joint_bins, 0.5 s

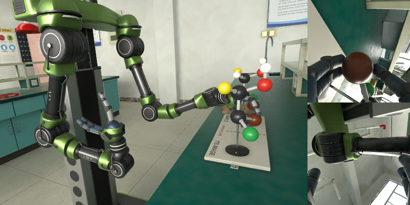R joints -3 -30 110 0 103 0, 154 -218 1023, -68 -3 73, -73 -3 -68, 126, tips 0 -75 146, 12 74 147, -12 74 147. L joints -3 11 101 80 -37 114, 694 46 941, 65 -59 -47, 38 -29 88, 44, tips 0 30 144, 12 -31 147, -12 -31 146. Torso joints 510. Base. Camera 660 -743 1197, -42 88 -23, 91 42 -7

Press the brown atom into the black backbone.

128 128 128 128 128 128 255 128 128 128 128 128 128 128 128 128 125 126 132 123 131 132 59 128 128 128 128 128 128 128 128 128 128 128 128 128
